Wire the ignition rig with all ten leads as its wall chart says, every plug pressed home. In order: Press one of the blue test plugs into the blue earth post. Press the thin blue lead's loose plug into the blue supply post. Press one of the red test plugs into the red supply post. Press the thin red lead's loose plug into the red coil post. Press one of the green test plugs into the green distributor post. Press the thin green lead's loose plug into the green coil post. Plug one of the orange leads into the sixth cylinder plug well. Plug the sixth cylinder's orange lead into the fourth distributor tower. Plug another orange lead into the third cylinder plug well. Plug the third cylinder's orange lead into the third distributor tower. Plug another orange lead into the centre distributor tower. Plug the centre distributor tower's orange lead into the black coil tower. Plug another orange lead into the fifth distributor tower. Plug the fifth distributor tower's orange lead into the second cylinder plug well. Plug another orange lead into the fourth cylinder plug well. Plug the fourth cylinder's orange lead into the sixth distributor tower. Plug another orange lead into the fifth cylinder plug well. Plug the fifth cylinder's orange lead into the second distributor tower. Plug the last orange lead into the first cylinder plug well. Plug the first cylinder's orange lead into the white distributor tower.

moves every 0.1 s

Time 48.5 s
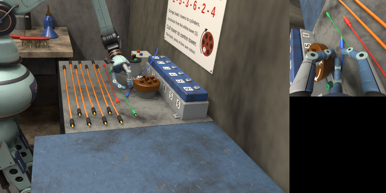C525 R491630548542564436464577553021t500482646i516509647m484509646e433511565

hold
hold
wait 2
R502503498503500501500t500498500i501501500m498501500
R504506495505500503500
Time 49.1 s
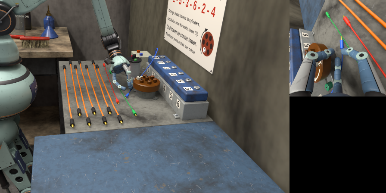C525 R491631548542565437464576554022t500481646i516510647m484509647e434511565

R504508494506501504500
R504509495505501503500i501500500
R503510497503500502500
R501509498502500501500
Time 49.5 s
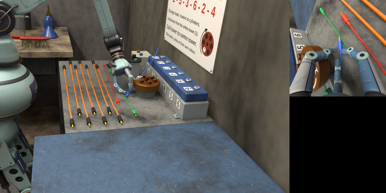C525 R493635546539571441462570560025t500480646i517510647m482510647e436512562

R498504498
R495502496500502500500
R494502494499505500500i502503501
R492502494498507499500m501503501
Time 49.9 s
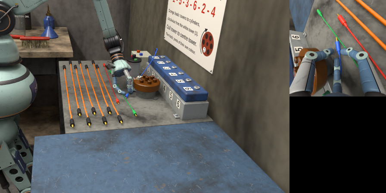C525 R491636544536571440463570561022t500480646i515508645m482508646e436512561

R492501493497510499500i504504502m501504501
R493501493496512499500m501505501
R495502494497510499500i505505503m501505501
R496502496498508499500
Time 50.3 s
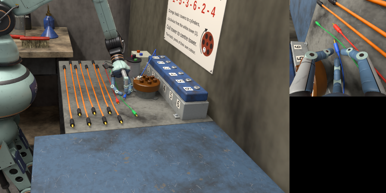C525 R489636542529568433473573563022t500480646i515508645m482508646e437515563

R499501498498505500500i506505503m501505501
R502501499m501505501
Ri507505503
Ri506505502m499505501
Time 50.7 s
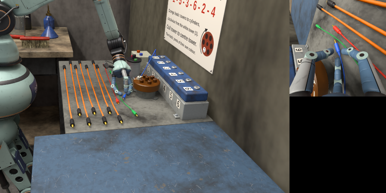C525 R489635542526567430477574563023t500480646i517509646m484510646e438516563

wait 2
Rm498504501
Rm497504501
Ri506505503m497504502
hold
R500502499500501500500m496504502
R500502499499504499500
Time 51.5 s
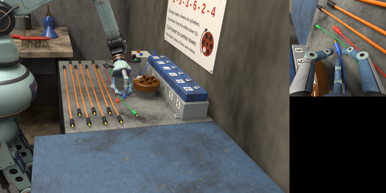C525 R489635542525567430477574563024t500480646i517510647m484510646e438516563

R501503498497508499500
R502503496496510499500m496503502
R501503493496510499500i505506502m496503502
R500504489m496503502
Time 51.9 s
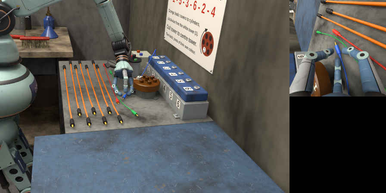C525 R489635540516563424487578562025t500480646i519510647m482510647e440520564

R500505487499502500500
R500506490i504506502
R500508494t500505500i498501501m504500500
R500508496i496500501m505499500
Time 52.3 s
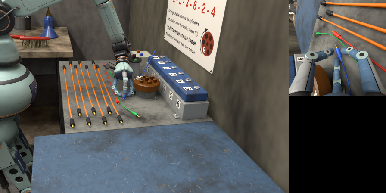C525 R489636538515563424488578562021t500482646i517506646m482506647e441521562

Ri496500501m506500500
Rt500505500i495501501m506501500
Ri495502500m505501500
Rt500503499i495502499m505501499
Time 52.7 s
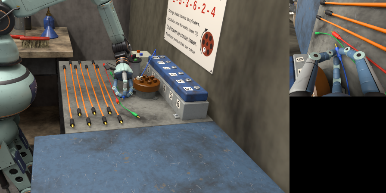C525 R489637537515563424488578562011t500488646i514503646m487503646e441521562

Rt500506497i490499496m510499496
Rt500506497i489499496m511498496
Ri489499496
hold
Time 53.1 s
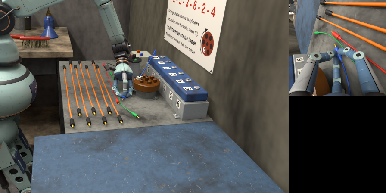C525 R489637537515563424488578562007t500490645i513502645m488502646e441522562

hold
hold
hold
hold
